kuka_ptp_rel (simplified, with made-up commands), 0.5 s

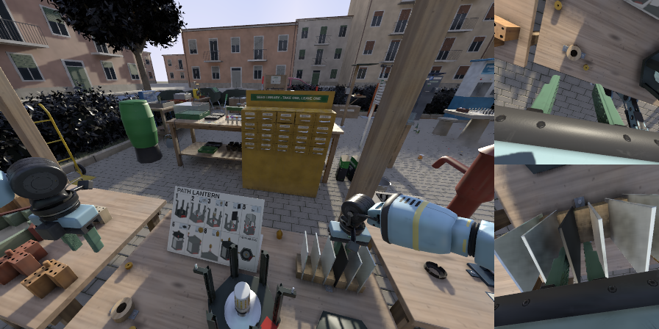R joints 99 44 -105 79 -92 71 -134, 543 -321 876, 0 -1 -100, 18 98 -1, 22. L joints 132 76 -114 109 96 -89 -150, 413 428 1050, 1 0 -100, -4 -100 0, 50. Torso joints 483. Base. Camera 150 3 1433, 88 3 -47, 4 -100 0

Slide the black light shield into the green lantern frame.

R: PTP_REL {A1 -0.60, A2 -0.34, A3 -0.09, A4 -0.63, A5 -0.15, A6 -0.54, A7 -0.19}
R: GRIP(0.2)
L: PTP_REL {A1 -0.04, A2 -0.07, A3 -0.02, A4 -0.10, A5 0.02, A6 0.04, A7 -0.04}
